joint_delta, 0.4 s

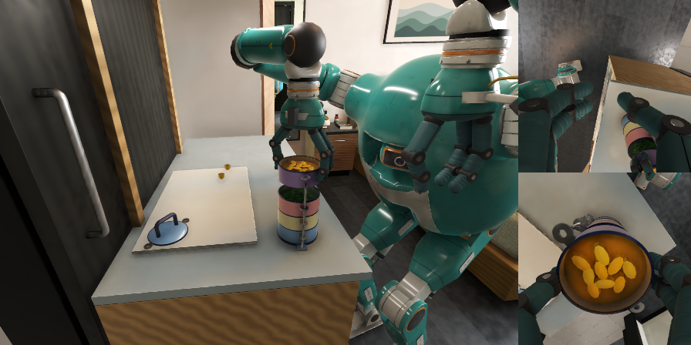R joints 141 50 -80 113 111 -87 -28, 413 -11 863, 0 0 -100, -52 86 0, 83, tips 0 -50 146, 12 50 147, -12 49 147. L joints 128 91 -54 136 -55 102 70, 337 218 916, 0 1 -100, 98 -20 0, 27, tips 0 23 146, 12 -21 147, -12 -21 147. Torso joints 273. Base. Camera 694 406 1077, -37 -83 -41, -91 42 -2

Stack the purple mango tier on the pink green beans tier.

R486497494509483511506485t500535494i500473498m500468496 L500500500500500500500501t500500499i500500500m500500500 B500500500
